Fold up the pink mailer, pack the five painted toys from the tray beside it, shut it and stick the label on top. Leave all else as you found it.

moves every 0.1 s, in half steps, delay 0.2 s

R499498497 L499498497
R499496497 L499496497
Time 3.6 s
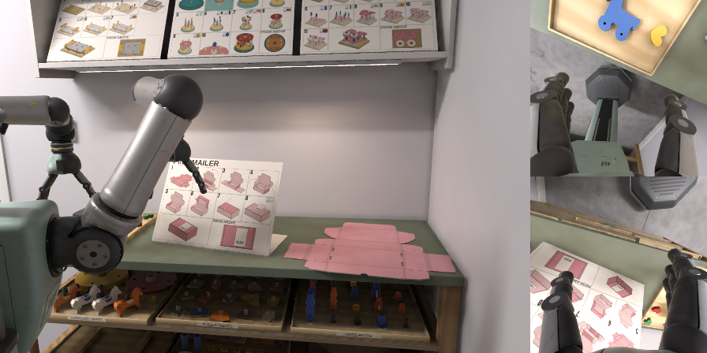C514 R433581541500600500402500481126t500425645i523574647m500574647r477574647e452515468 L350590554499600500598501518126t500576645i523426647m500426647r477426647e301519492

R499490497e498492504 L497492496e502494501
R497482496e501484503 L497484496e501486503
R497476496e501476503 L497476496e501478503
R499470497e501470503 L499470497e503472504
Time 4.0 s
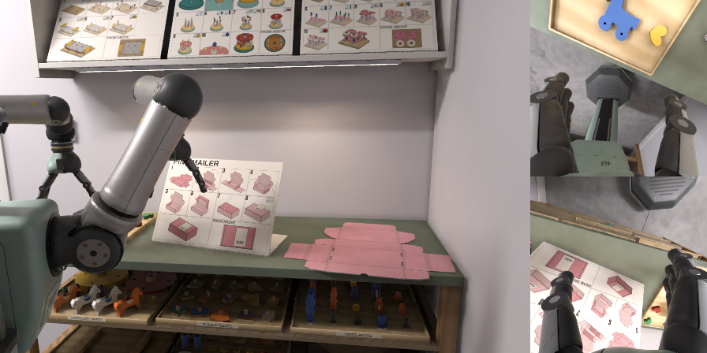C514 R433579541500600500402500481126t500425645i523574647m500574647r477574647e452513468 L350589554499600500598501518126t500576645i523426647m500426647r477426647e301518491

R499462497e500464504 L498462499e504464502
R499454497e498458504 L499456497e504460500
R497450496e494456504 L497450496e507458499
R497446496e490454502 L497446496e509458495
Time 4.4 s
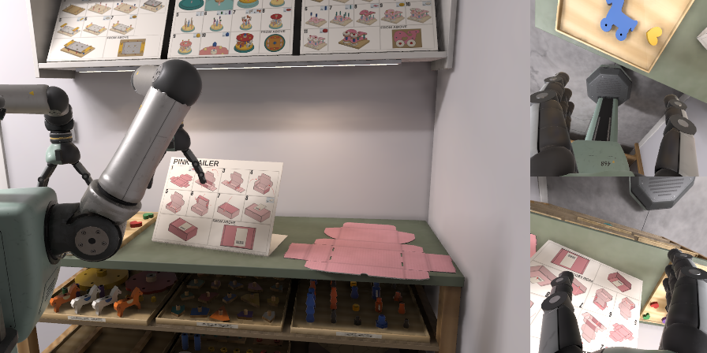C514 R434570541500600500402500481126t500425645i523574647m500574647r477574647e452505468 L350579554499600500598501518126t500576645i523426647m500426647r477426647e302510491

R498452499e494456504 L499452497e507460499
R498460499e500460504 L499460497e503462504
R499460497e503460504 L499460497e501462503
R497458496e501460503 L499458497e501460503
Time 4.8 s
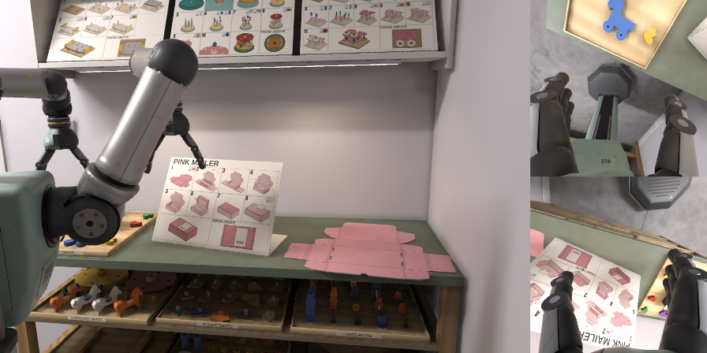C514 R433561541500600500402500481126t500425645i523574647m500574647r477574647e451496468 L350570554499600500598501518126t500576645i523426647m500426647r477426647e302500491

R497456496e499458502 L497456496e504460502
R497454496e498458504 L497456496e504460502
R499454497e498458504 L497456496e504460500
R499458497e500460504 L499458497e504460502
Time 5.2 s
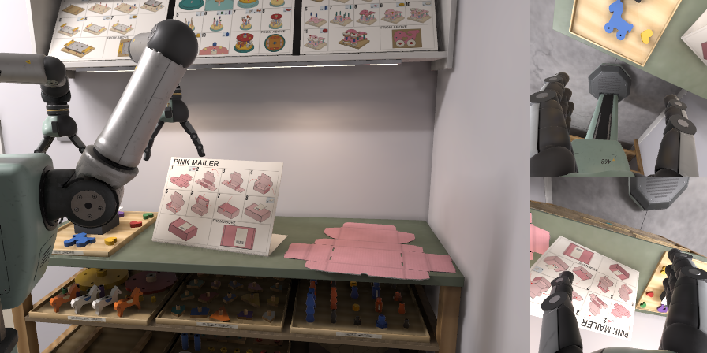C514 R433550541500600500402500481126t500425645i523574647m500574647r477574647e451486468 L350560554499600500598501518126t500576645i523426647m500426647r477426647e302491491

R499462497e501460503 L499460497e503462504
R497458496e498458504 L499458497e503462504
R497456496e500458504 L497458496e501460503
R497454496e498458504 L497456496e504458502
